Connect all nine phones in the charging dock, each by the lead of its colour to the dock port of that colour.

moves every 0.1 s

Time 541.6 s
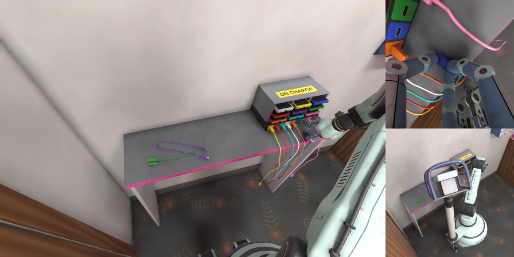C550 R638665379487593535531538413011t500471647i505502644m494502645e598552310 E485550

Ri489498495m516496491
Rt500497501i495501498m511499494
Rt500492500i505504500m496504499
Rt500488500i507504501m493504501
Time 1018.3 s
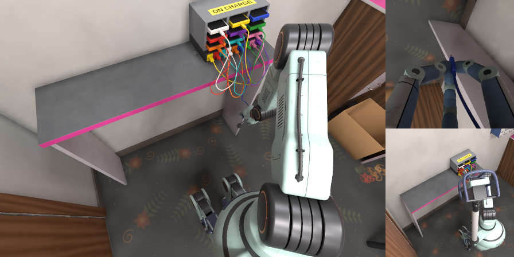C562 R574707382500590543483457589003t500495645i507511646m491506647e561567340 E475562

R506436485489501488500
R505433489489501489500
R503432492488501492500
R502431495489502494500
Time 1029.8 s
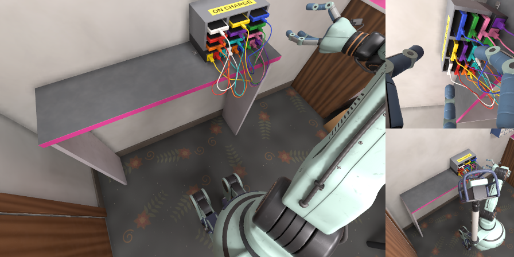C562 R587586391440516578481592467093t500444648i547527648m453527648e573521301 E475562

R517489490t500469499i530517499m470517499
R516490491
R510494494t500490499i509505499
R503498498t500496500
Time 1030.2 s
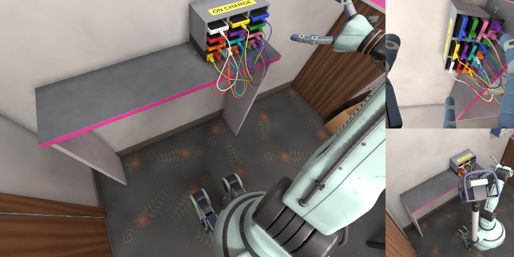C562 R593582388440516578481592466142t500418646i571541647m429541646e575520298 E475562

Rt500499500
hold
hold
hold
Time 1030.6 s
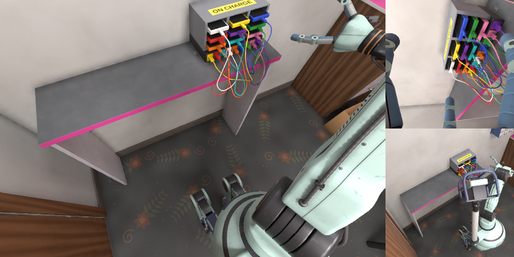C562 R593582388440516578481592466142t500418646i571541647m429541646e575520298 E475562

hold
hold
hold
hold
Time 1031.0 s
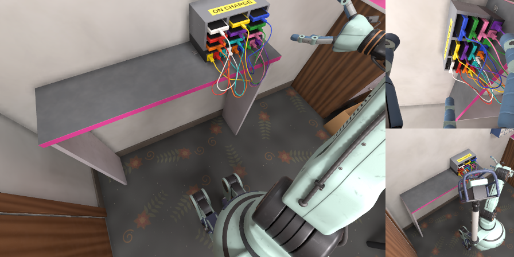C562 R593582388440516578481592466142t500418646i571541647m429541646e575520298 E475562

done
